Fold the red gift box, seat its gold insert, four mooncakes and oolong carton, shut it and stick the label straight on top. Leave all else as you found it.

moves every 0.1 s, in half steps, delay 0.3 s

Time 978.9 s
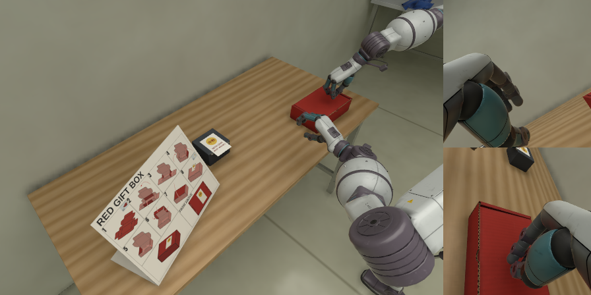C546 R624696521498599512402500480000t520549652i531566655m505566654e758618556 L573694457452560564536580452038t521471653i530413655m506413654e578632309

R524490555494494498500 L394504470500494500500t500501500i500499500
R522490554494494498500t501497500i499503500m500503500 L394504470500494500500
R522490554494494498500m500502500 L394504470498494499500e495474496
R522490554494494498500t501498500i499502500m500503500e521488500 L394504472498494499500
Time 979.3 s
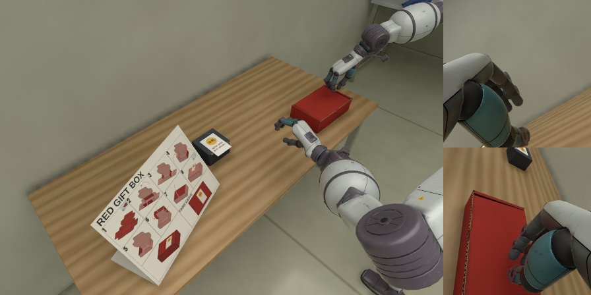C546 R629694532498600508403500475012t520542653i531574655m505573654e765615557 L551695451450561562538580453038t521471653i530413655m506412654e578625306

R522490556494494498500e519488499 L396504473m500499500
R522488556494494498500t500497500i500503500m500503500 L396504471500494500500
R523492552495494496500 L394504470498494499500
R523492552495494496500t500496500i500503500m500503500 L394504470498494499500
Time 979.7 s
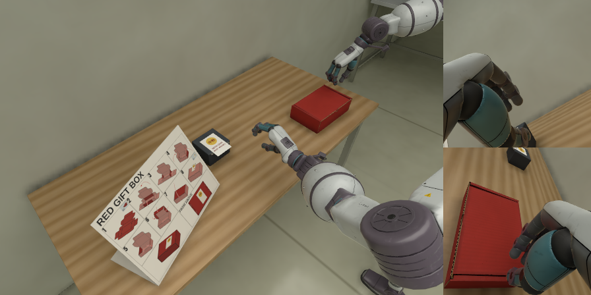C546 R633692541498600505404500472017t521540653i530577655m505576654e769613557 L531695446449561560540579454039t521472653i530412655m506412654e577622305

R517492542 L417502477
R510496524498498499500 L460504489
L492502498500498500500
hold
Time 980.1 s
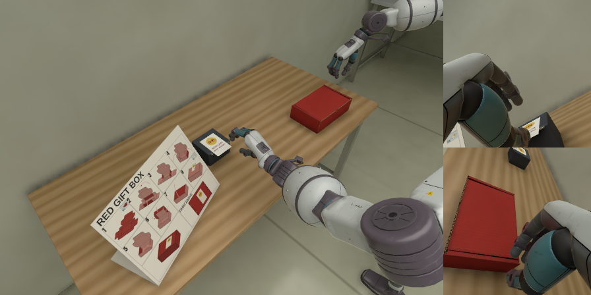C546 R638689552499600501406500467023t521536653i530580655m505579654e772613556 L509696440447561558541579455040t521472653i530412655m506411654e577621306

hold
L500500500
hold
R498504499 L501500498
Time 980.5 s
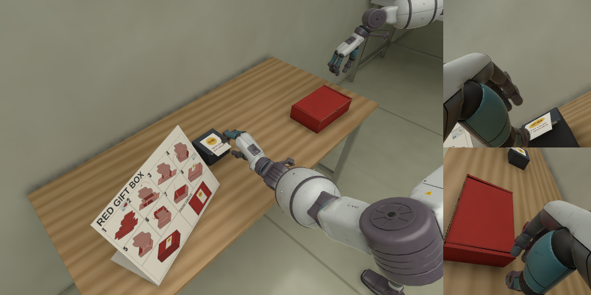C546 R639689555500600500406500466026t521535653i530581655m505581654e773613556 L504696439446562558542579455040t521472653i530412655m506411654e577621306

hold
hold
hold
L493536509
L485566515
